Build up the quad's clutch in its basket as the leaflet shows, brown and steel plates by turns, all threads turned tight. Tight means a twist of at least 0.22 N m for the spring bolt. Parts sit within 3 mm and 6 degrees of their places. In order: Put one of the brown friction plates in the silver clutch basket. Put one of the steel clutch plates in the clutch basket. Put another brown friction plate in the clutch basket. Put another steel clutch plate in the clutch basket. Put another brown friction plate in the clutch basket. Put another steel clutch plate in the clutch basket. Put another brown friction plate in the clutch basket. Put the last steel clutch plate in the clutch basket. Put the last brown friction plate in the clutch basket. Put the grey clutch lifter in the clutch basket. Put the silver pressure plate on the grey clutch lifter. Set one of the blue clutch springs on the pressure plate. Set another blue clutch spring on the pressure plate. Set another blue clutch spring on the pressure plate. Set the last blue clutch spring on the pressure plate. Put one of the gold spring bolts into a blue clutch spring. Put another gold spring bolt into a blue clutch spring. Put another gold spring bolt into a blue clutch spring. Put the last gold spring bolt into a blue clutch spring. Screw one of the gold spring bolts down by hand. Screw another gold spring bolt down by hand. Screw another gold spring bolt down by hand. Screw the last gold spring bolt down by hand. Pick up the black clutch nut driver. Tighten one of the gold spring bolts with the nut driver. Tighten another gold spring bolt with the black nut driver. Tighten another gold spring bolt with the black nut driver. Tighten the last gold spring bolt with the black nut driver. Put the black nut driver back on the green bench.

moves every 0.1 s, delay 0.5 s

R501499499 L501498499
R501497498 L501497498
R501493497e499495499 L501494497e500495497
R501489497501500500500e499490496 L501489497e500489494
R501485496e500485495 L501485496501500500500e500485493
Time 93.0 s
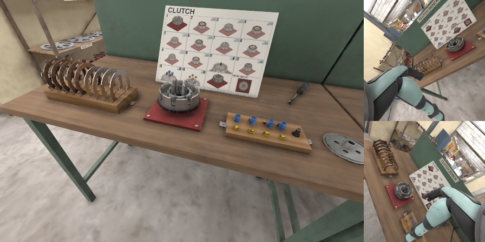C540 R524497314500600500491500600081t513490603i518589604m503590605e585491264 L435503283500600500509500400080t513510603i518411604m503410605e386506234 E494520

R501483496e499482495 L501483496e500482493
R501480498e499478494 L501480497e501478492
R501478499e498477494 L501477498e502476492
R500475499e496476493 L501474499e503474493
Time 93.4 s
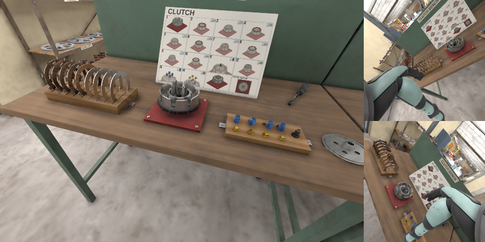C539 R524497314500600500491500600081t513490603i518589604m503590605e585491264 L435503283500600500509500400080t513510603i518411604m503410605e386507234 E494520

R500474499e495476493 L501473499501500500500e503474494
R501476499501500500500e497477494 L500477499e502476494
R501479499e498478495 L500479499e501477495
R501479499e498478495 L501479499e502477495
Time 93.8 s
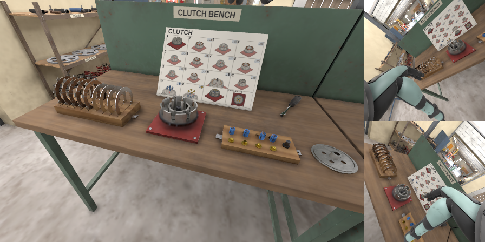C536 R524499320500600501491499600081t513490603i518589604m503590605e584493268 L435505288500600501509501400080t513510603i518411604m503410605e386509237 E494520

R501479499e497478495 L501478499e502477495
R501479499e497479496 L501478499e502477496
R501478499e497479496 L501478499e502477496
R501480499e497479496 L501480499e502478495
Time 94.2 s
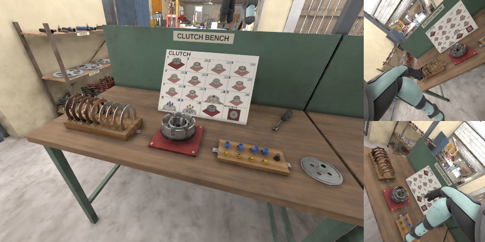C533 R523501327500600501490499600081t513490603i518589604m503590605e582495272 L434507296500600501510501400080t513510603i518411604m503410605e386510240 E494520

R501481499e497480496 L500481499e502479496
R501481500e497481497 L501480499e502480497
R501479500e496480497 L501478499e503479497
R501479500e496480497 L501479499e503479497
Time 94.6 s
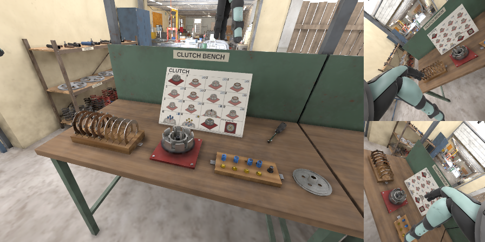C530 R522504334500600501490499600081t513490603i518589604m503590605e581497276 L433510303500600501510501400080t513510603i518411604m503410605e386511244 E494520

R500480499e496480497 L501480499e502479497
R500481499e497481497 L501481500e502479497
R501480499e497481498 L501480499e502479498
R501480499e498481498 L500480499e502480498
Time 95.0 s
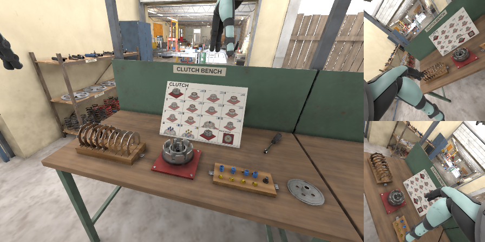C528 R521506340500600501490499600081t513490603i518589604m503590605e579498279 L433512309500600501510501400080t513510603i518411604m503410605e387512248 E494520

R501479499e496480497 L501479500e502479498
R501479499e496480497 L501480500e503479499
R501481500e497481498 L501480499e502480499
R501480500e497481499 L501479499500500500500e502479499
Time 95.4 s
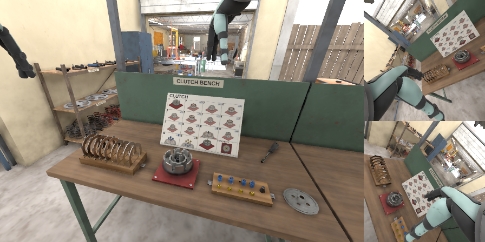C526 R521508346500600501490499600081t513490603i518589604m503590605e577499283 L432514314500600501510501400080t513510603i518411604m503410605e387513251 E494520

R501479499e496480499 L501479499e502478499
R501480499499500500500e497480498 L501480499e501479499
R501480499e497480499 L501479499e502479499
R501479500e498480499 L501479499e502479499
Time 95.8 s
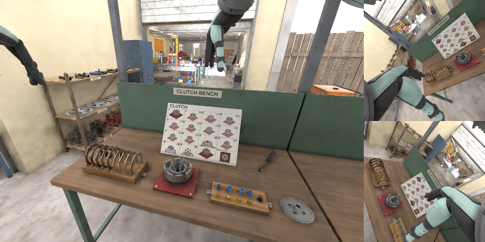C524 R520509350500600501490499599081t513490603i518589604m503590605e575500285 L432515318500600501510501400080t513510603i518411604m503410605e387514254 E494520

R501479500e498480499 L501479500e502479499
R501480499e499480499 L501479500e502479500
R501479499e498480499 L501479499e502479500
R501479499e498480499 L501479499499500500500e501479500
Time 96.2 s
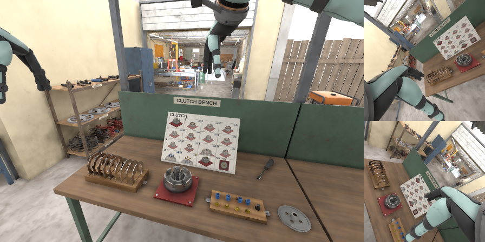C522 R520510354500600500490500599081t513490603i518589604m503590605e574501288 L431516322500600501510501400080t513510603i518411604m503410605e388514256 E494520

R501479499e498480499 L500479499e501479500
R501480499e499480499 L500480499e501480499
R501483499e500482500 L501482499e500481500
R501486499e502483501 L501485499e498483500
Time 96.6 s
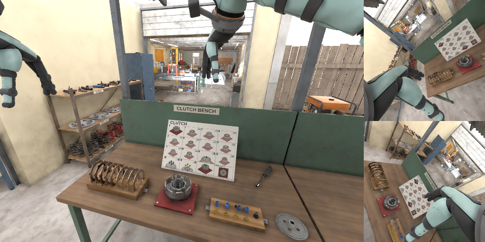C521 R520512357500600500490500600081t513490603i518589604m503590605e573501290 L431517325500600501510501400080t513510603i518411604m503410605e388515258 E494520

R501489499e502487501 L501489499e498487500
R501493500e500493501 L501493499e499493500
Re499498500
hold
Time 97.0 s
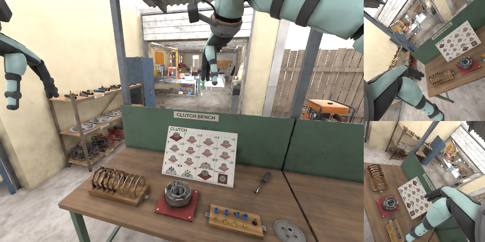C521 R519512359500600500490500599081t513490603i518589604m503590605e572502290 L431518327500600500510500400080t513510603i518411604m503410605e388514259 E494520

hold
hold
hold
hold
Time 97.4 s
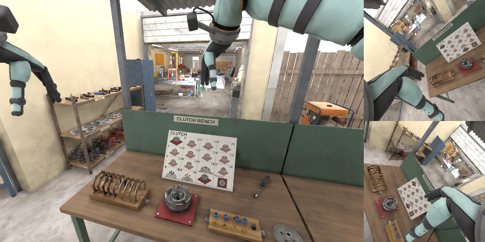C520 R519515360500600500490500600081t513490603i518589604m503590605e573501291 L431521328500600500510500400080t513510603i518411604m503410605e387515259 E494520

B502504497
B506512492
B511520485
B515527480
B519535475
B523541470
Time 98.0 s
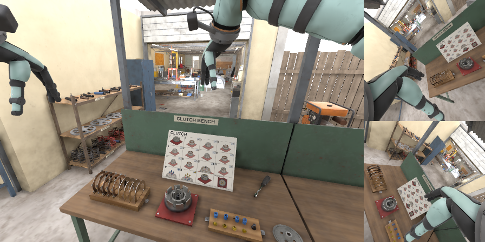C520 R519514360500600500490500600081t513490603i518589604m503590605e573501291 L431520328500600500510500400080t513510603i518411604m503410605e387514259 E494520

B526546465
B529551462
B531555460
B533557458
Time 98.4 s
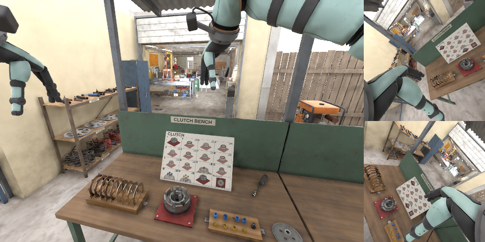C520 R519514360500600500490500599081t513490603i518589604m503590605e569501292 L430520328499600500510500400080t513510603i518411604m503410605e385515261 E494520

B534558457
B534558456
B533557457
B532556458
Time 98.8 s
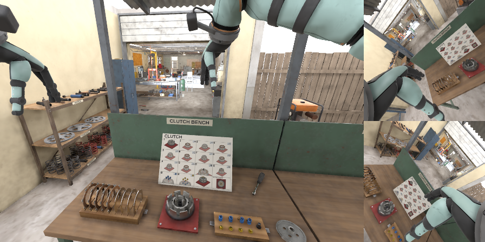C520 R519514360500600500490500600081t513490603i518589604m503590605e572501292 L430520328500600500510500400080t513510603i518411604m503410605e388514260 E494520

B530553461
R505498497 B528549464
B525544468
B521538472
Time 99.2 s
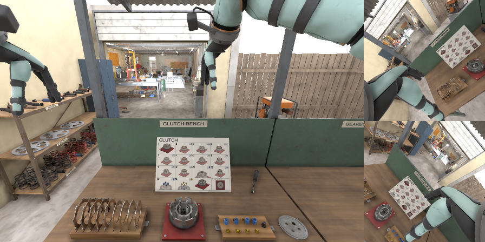C520 R519514360500600500490500600081t513490603i518589604m503590605e573501292 L431520328500600500510500400080t513510603i518411604m503410605e388514260 E494520

B517531477
B513524482
B509516488
B505508494
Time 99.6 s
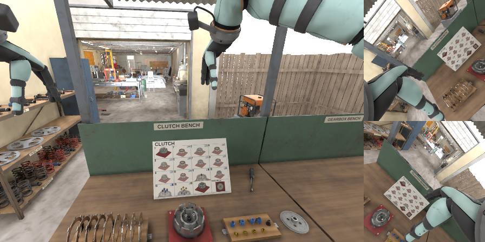C520 R520514360500600500490500600081t513490603i518589604m503590605e574501291 L431520328500600500510500400080t513510603i518411604m503410605e389514259 E494520

hold
hold
hold
hold
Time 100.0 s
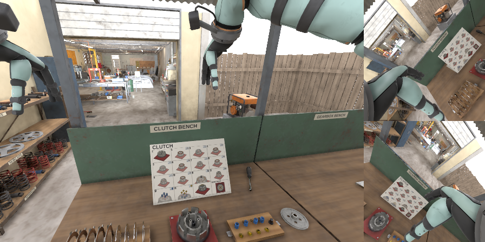C520 R520514359500600500490500600081t513490603i518589604m503590605e575501290 L431520327500600500510500400080t513510603i518411604m503410605e390514258 E494520

hold
hold
hold
hold
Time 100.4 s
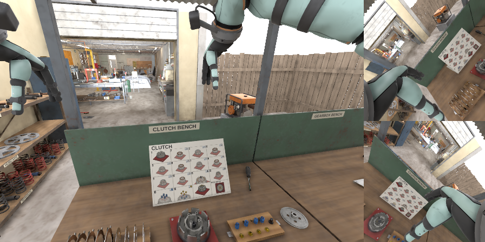C520 R520514359500600500490500600081t513490603i518589604m503590605e574501290 L431520327500600500510500400080t513510603i518411604m503410605e388514259 E494520

hold
hold
R502501498 L502501498
R501507499e498507500 L501507499e500508501
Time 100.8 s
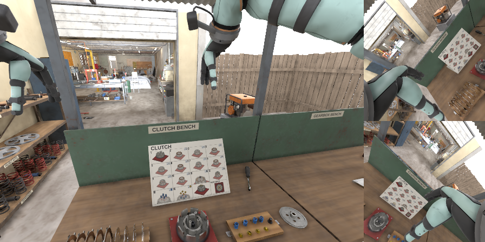C520 R519514360500600500490500600081t513490603i518589604m503590605e572501291 L430520328500600500510500400080t513510603i518411604m503410605e387514259 E494520

R500512500e498512499 L500512500e501513501
R500511499e498513499 L500511500e502514501
hold
R501498498
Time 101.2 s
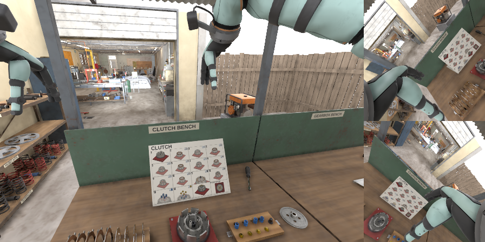C520 R519514359500600500490500600081t513490603i518589604m503590605e573501291 L431520327500600500510500400080t513510603i518411604m503410605e388514259 E494520

L502497497
hold
hold
E501502
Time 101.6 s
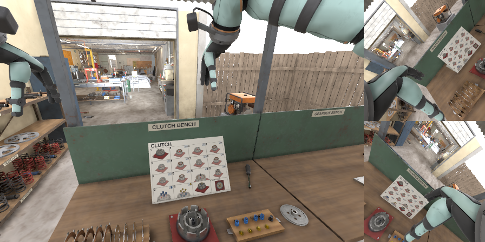C521 R519515359500600500490500600081t513490603i518589604m503590605e573500290 L430521328500600500510500400080t513510603i518411604m503410605e387514259 E494520

E511519
E529547
E546576
E556591
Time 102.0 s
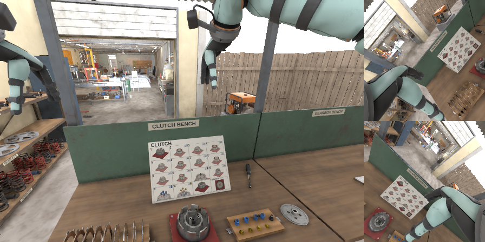C521 R519514359500600500490500600081t513490603i518589604m503590605e572500290 L431520327500600500510500400080t513510603i518411604m503410605e387514259 E494520

E552585
E536559
hold
hold
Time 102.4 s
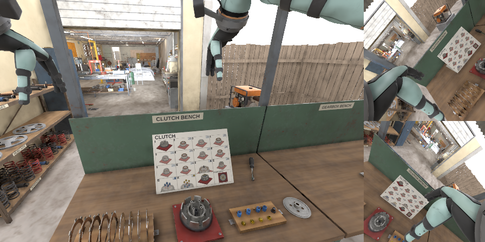C525 R525513358500600500494500600081t513490603i518589604m503590605e575499287 L435519330500600500505500400080t513510603i518411604m503410605e389512264 E497524

hold
hold
hold
hold
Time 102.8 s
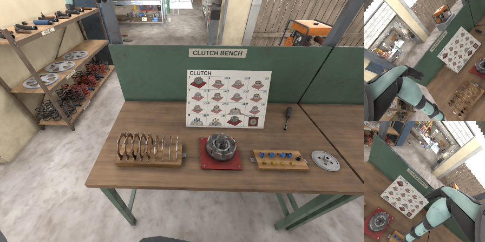C545 R553505352500600500516500599081t513490603i518589604m503590605e586491271 L459511344500600500484500401080t513510603i518411604m503410605e399505289 E509545

hold
R500500498500500501500
R497502499500500504500
R492506502499500508500
R486510504498500513500e501506506
R480512505497500519500e502507507
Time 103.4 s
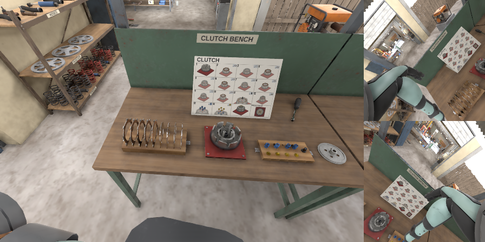C548 R556504351500600500519500598081t513490603i518589604m503590605e587490269 L462510346500600500481500402080t513510603i518411604m503410605e401504292 E511547

R474512504495501524500e505511509
R467510504494501529500e506513512
R460506504493501534500e507516513
R455499503492502539500e507518514
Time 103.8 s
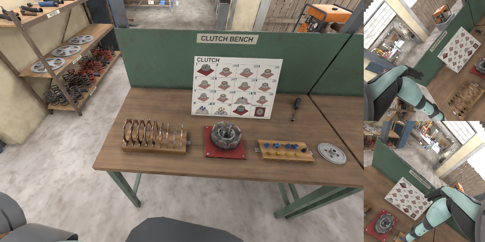C548 R553507352491600499519503598081t513490603i518589604m503590605e588492271 L462510346500600500481500402080t513510603i518411604m503410605e401504293 E511547

R453489502490503545500e506520515
R455478502486504550500e506523516
R462468504481506554500e506525517
R474460509476507557500e506526516
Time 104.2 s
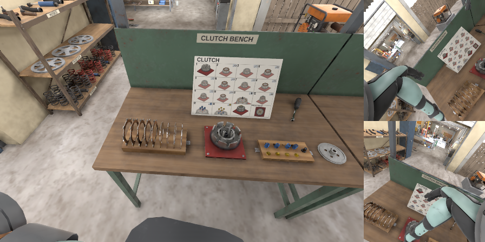C548 R538512354454588491516518597081t513490603i518589604m503590605e590496274 L462510346500600500481500402080t513510603i518411604m503410605e401504292 E511547

R490456515470509560500e507529516
R509458524464510562500e508532515
R527465533458510564500e508534514
R543479542452509564500e507535513
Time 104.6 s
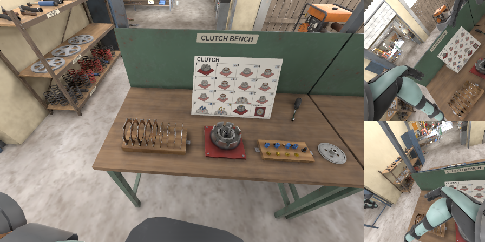C548 R516504356408536483500542591081t513490603i518589604m503590605e592504280 L462510346500600500481500402080t513510603i518411604m503410605e401504292 E511547

R555499548449508564500e507536511
R560522549446507563500
R558545546444504562500
R552563539443503560500
